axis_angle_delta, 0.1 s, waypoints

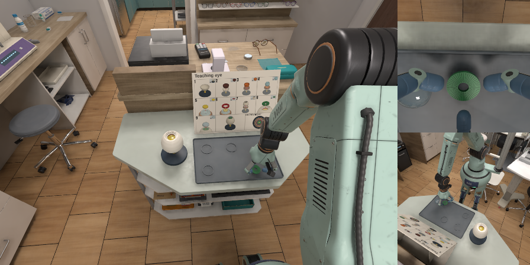R 381 -130 27, 0 0 -100, 60 80 0, 50, tips 0 -33 134, 28 17 134, -28 16 134. Base. Camera 49 194 718, 64 -14 -76, -21 -98 0

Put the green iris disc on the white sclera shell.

position: 0.0 0.0 -1.2; rotation: 0.20 -0.89 0.42 0.2; gripper: 4.9; thumb: 0.0 0.0 0.0; index: 0.0 0.0 0.0; middle: 0.1 0.0 0.0
base: 0.0 0.0 0.0
